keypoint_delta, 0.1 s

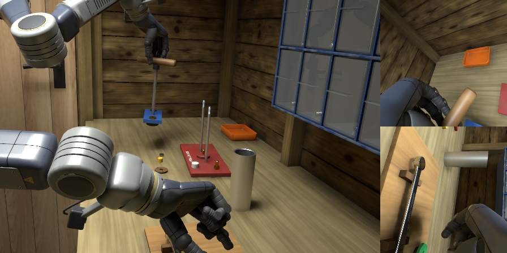R 58 309 424, 68 67 -30, 41 0 91, 28, tips 15 17 124, 15 76 125, 6 44 74, -10 40 66, -22 39 59. L -100 93 1049, 0 100 0, -59 0 -81, 19, tips 16 -25 125, 22 -64 124, 5 -54 126, -13 -54 122, -28 -57 109. Base. Camera 377, 1 27 96, 100 -5 0

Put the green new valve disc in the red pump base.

R512512496502500505498500497t500500500i500500500m500500500r500500500l500500500 L500499500508500512491500488t500487497i500502500m500511494r500500500l500500500 B500500500
